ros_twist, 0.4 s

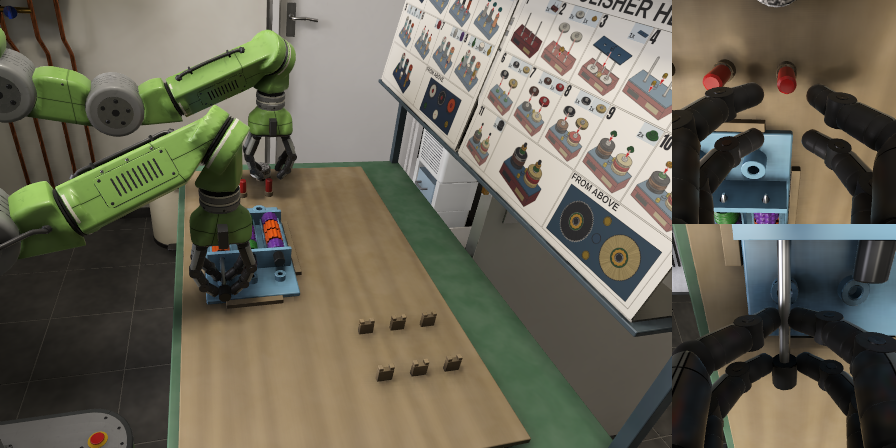R 473 -70 53, 0 0 -100, 100 2 0, 3, tips 19 -8 147, 18 10 146, -18 15 147, -18 -15 146. L 591 265 84, 0 0 -100, 100 0 0, 28, tips 18 22 147, 18 -22 146, -18 -22 147, -18 22 146. Base. Camera 460 -701 582, 25 80 -54, 97 -24 9

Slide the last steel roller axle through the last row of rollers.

right_twist: {linear: {x: 0.000, y: 0.072, z: -0.001}, angular: {x: 0.00, y: 0.00, z: 0.00}}
right_gripper: {position: 0.000}
right_thumb: {thumb_x: 0.000, thumb_y: 0.000, thumb_z: 0.000}
right_index: {index_x: 0.000, index_y: 0.000, index_z: 0.000}
right_middle: {middle_x: 0.000, middle_y: 0.000, middle_z: 0.000}
right_ring: {ring_x: 0.000, ring_y: 0.000, ring_z: 0.000}
left_twist: {linear: {x: 0.000, y: 0.000, z: 0.000}, angular: {x: 0.00, y: 0.00, z: 0.00}}
left_gripper: {position: 0.028}
left_thumb: {thumb_x: 0.000, thumb_y: 0.000, thumb_z: 0.000}
left_index: {index_x: 0.000, index_y: 0.000, index_z: 0.000}
left_middle: {middle_x: 0.000, middle_y: 0.000, middle_z: 0.000}
left_ring: {ring_x: 0.000, ring_y: 0.000, ring_z: 0.000}
cmd_vel: {linear: {x: 0.000, y: 0.000}, angular: {z: 0.000}}
